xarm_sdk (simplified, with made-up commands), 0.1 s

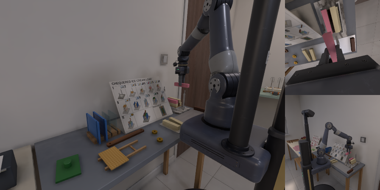R 427 -171 219, -1 0 -100, 12 -99 0, 23. Base. Camera -186 622 385, 78 -57 -25, -59 -81 0
arm.set_servo_cartesian([427.2, -170.8, 218.9, -179.9, 0.4, 7.1])
arm.set_gripper_position(181)
base.move(0.0, 0.0, 0.0)

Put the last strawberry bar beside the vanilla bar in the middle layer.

arm.set_servo_cartesian([447.8, -186.8, 236.6, -179.9, 0.4, 6.8])
arm.set_gripper_position(169)
base.move(0.0, 0.1, 0.0)
